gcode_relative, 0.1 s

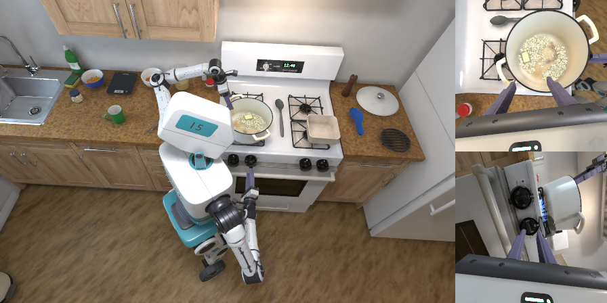R 374 21 871, 58 81 -6, 32 -17 93, 30. L 440 361 1124, 28 -13 -95, -42 -91 0, 84. Base. Camera -154 -531 2216, 31 46 -83, 85 -52 2

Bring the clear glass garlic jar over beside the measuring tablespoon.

T1 G91 G1 X-3.2 Y-4.8 Z3.2 A3.0 B5.6 C-0.2 S29.8
